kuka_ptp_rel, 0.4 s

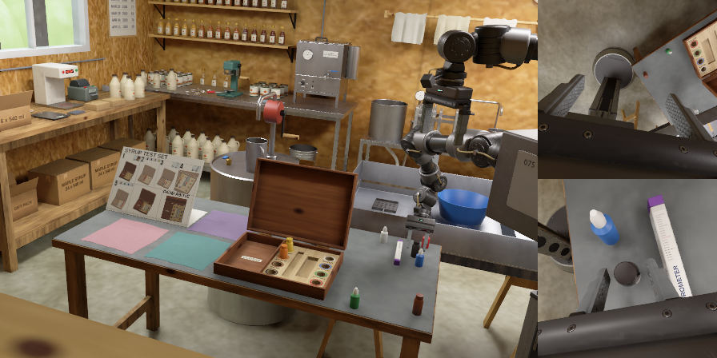R joints -5 82 -124 82 66 22 -129, 18 -574 45, 39 43 -82, 74 -67 0, 50. L joints 159 -17 -138 70 -17 84 -152, 452 -70 654, 0 0 -100, 0 -100 0, 110. Torso joints 859. Base. Camera 1311 874 924, -38 -87 -32, -92 38 6

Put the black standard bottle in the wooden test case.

R: PTP_REL {A1 -0.20, A2 -0.24, A3 0.04, A4 -0.42, A5 0.27, A6 -0.01, A7 0.28}
R: GRIP(47.4)
